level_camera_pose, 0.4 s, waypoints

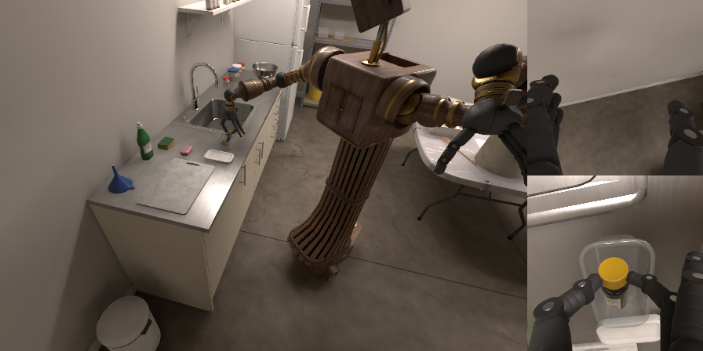R -161 861 1443, -3 100 -8, 95 0 -31, 27, tips 0 -24 144, 23 87 141, 0 21 146, -23 87 141. L 458 293 392, -16 67 -72, -87 25 43, 126, tips 0 76 145, 23 -74 147, 0 -74 147, -23 -74 147. Camera 1844, 4 65 76, 100 -7 0
R460715611497600492595500469027t500500500i500500500m500500500r500500500 L615573348484567428413525543126t500500500i500500500m500500500r500500500

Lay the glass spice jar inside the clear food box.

R460717610498600492595500468013t500520493i500501499m500470486r500501499
